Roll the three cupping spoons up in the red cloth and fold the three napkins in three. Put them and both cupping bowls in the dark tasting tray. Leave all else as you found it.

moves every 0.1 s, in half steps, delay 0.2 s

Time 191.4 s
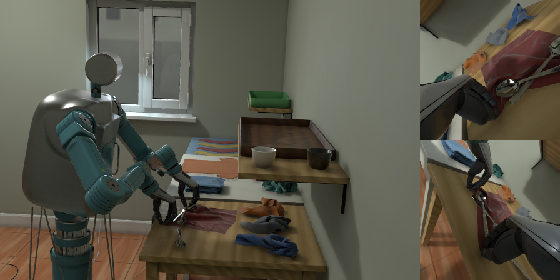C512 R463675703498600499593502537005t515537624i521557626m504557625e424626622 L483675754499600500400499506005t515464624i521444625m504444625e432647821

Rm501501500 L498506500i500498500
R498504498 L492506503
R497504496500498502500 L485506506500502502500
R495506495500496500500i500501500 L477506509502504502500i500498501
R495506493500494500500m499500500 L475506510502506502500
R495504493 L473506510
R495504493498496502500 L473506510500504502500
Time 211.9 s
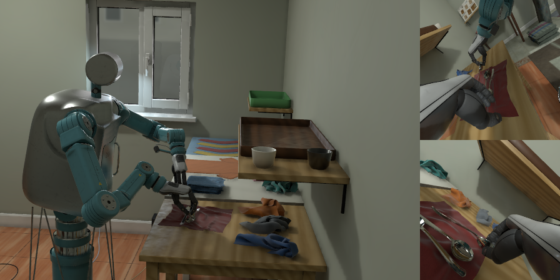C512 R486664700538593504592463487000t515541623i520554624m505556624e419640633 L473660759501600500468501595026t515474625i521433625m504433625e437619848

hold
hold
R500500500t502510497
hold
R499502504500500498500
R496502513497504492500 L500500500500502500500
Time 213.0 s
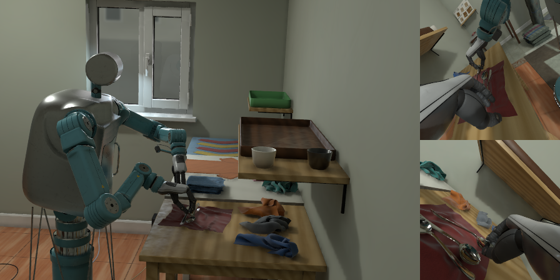C512 R485664705543590501589457485000t515540623i520554624m505556624e419645640 L472661759500600500471500596026t515474625i521433625m504433625e438619848

R494512517494508483500e497512525
R496514515496506486500e499510520
R498516512497502492500
R499518508499500496500
R501516504
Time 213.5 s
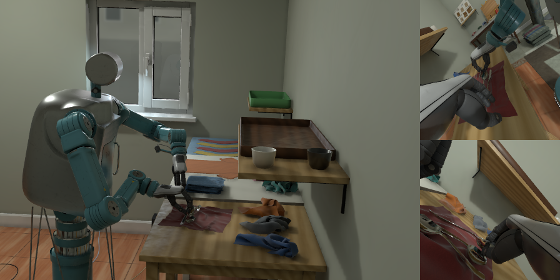C512 R484667710557582492580443482000t515540623i521554625m505556624e418649647 L472661759500600500471500596026t515474625i521433625m504433625e438619848

R500512502500500500500
R500506502
hold
hold
hold
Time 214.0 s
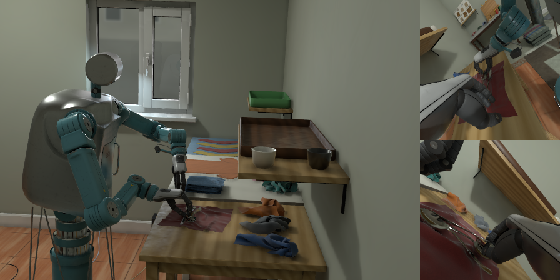C512 R483671711558581491579441482000t515540623i521554625m505556624e417651648 L472661759500600500471500596026t515474625i521433625m504433625e438619848

Rt501506498i500496498m500498499
Rt500501500i500499500m500499500
Rt500499500i500501500m500501500
Rt500499500i500502500m500502500
Rt500498500i500502500m500503500
Rt500498500i500503500m500503500
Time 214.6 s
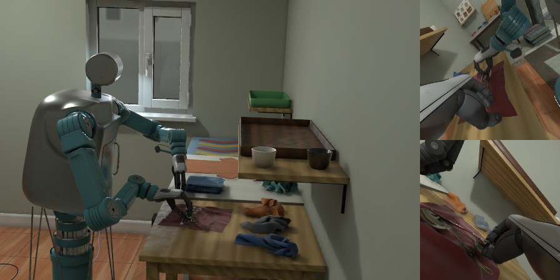C512 R483670711558581491579441482002t515539624i521555625m505556624e417651648 L472661759500600500471500596026t515474625i521433625m504433625e438619848

Rt500494500i500506500m500505500
Rt500494500i500506500m500504500
Rm499503501
hold
Rt500498501
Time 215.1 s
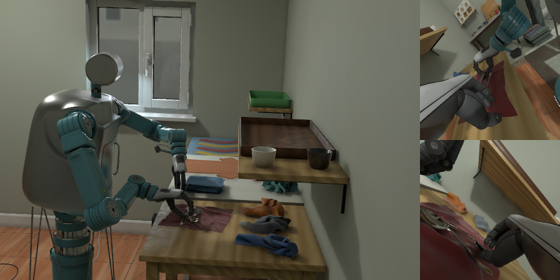C512 R483670711558581491579441482015t515532624i521562625m505562624e417651648 L472661759500600500471500596026t515474625i521433625m504433625e438619848

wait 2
R500486498500496502500t501494500i500506500m500506500 Lt500505500i500495500m500495500
R497472496501492504500t501491499i500510500m500509500 L500500500500502500500
R497468494501486506500 L498500498m500496500
R495474493499482510500t500496500 L498500498498504500500
R492478489498478512500 L499500496
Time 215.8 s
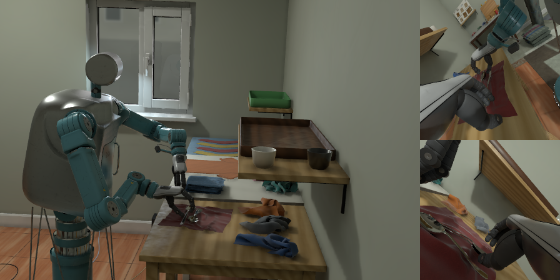C512 R483667711557582494581443485031t515524624i521570625m504570625e417650647 L472661759500600500472500596034t515477625i521429625m504428625e438619848

R490480489498476512500e509466450 L499502496500502500500
R486484488496474515500 L499502496500502500500
R484486486496472517500 L500502498500504500500
R482488486496472517500 L497502496
R484488486496472515500 L497502496500502500500
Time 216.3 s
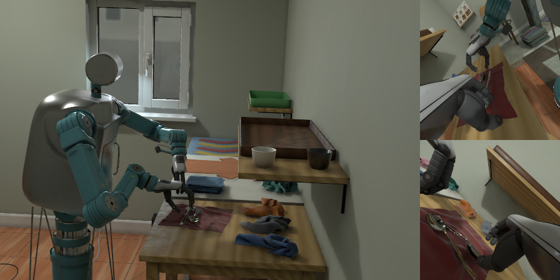C512 R481662709549587502587451502036t515521624i521573625m504572625e419642636 L472661758500600500474500597036t515478625i521428625m504428625e438619847

R482492488496472515500 L499504496500502500500
R483494490498472514500 L499504496500504500500
R485496494498472514500 L499504496
R485496496496472513500 L499502496500502500500
R486498500493472511500 L499502496500502500500
